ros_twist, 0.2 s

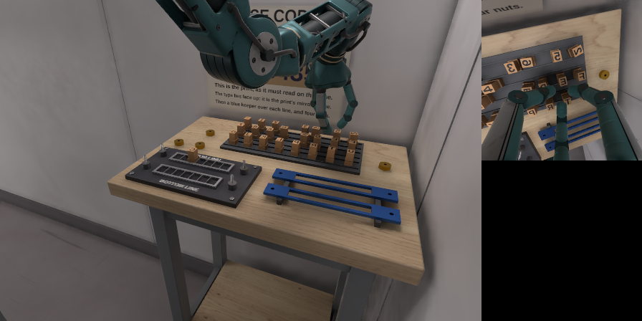R 604 -7 86, 9 -18 -98, -36 -92 14, 25, tips 0 -21 153, 18 11 153, -18 10 153. Base. Camera 0 -308 354, 61 62 -50, 70 -71 -1

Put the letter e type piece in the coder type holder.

twist: {linear: {x: 0.048, y: -0.033, z: -0.039}, angular: {x: 0.19, y: -0.01, z: -1.02}}
gripper: {position: 0.025}
thumb: {thumb_x: 0.000, thumb_y: 0.000, thumb_z: 0.000}
index: {index_x: 0.000, index_y: 0.000, index_z: 0.000}
middle: {middle_x: 0.000, middle_y: 0.000, middle_z: 0.000}
cmd_vel: {linear: {x: 0.000, y: 0.000}, angular: {z: 0.00}}
